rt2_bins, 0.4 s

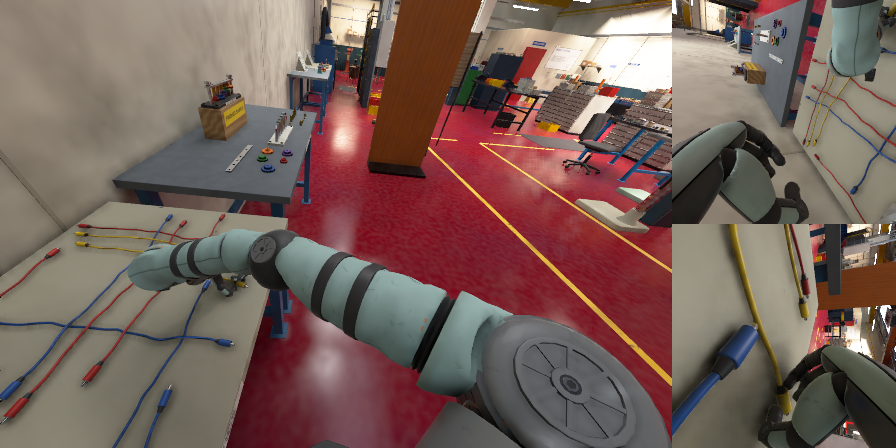R 563 -115 1, -46 -35 -82, 60 -80 1, 12, tips 15 22 90, 14 57 92, 6 36 63. L 542 198 309, 33 47 -82, -82 58 0, 12, tips 14 -22 91, 14 -57 92, 5 -36 63. Base. Head -38 31. Camera 160 -54 533, 58 -52 -63, -60 -79 11

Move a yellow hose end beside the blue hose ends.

0 128 127 127 128 128 128 215 128 128 128 128 128 128 128 128 128 128 128 128 128 128 128 217 128 128 128 128 128 128 128 128 128 128 128 128 128 128
